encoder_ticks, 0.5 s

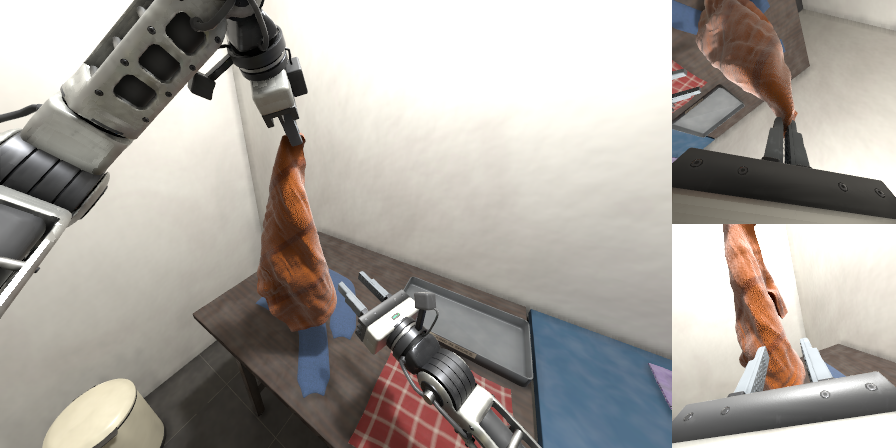R joints 17 19 -44 108 -157 9 3, 478 56 1059, 66 74 14, 75 -66 0, 44. L joints 105 35 -58 90 -110 106 161, 534 182 1334, 63 -2 -78, 72 39 57, 4. Torso joints 483. Base. Head 12 28. Camera 129 19 1384, 86 18 -47, 21 -98 0
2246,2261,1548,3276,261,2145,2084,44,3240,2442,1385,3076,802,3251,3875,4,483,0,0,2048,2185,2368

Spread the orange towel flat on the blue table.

2252,2269,1548,3288,269,2154,2088,44,3240,2443,1385,3074,805,3250,3861,0,483,0,0,2048,2185,2368
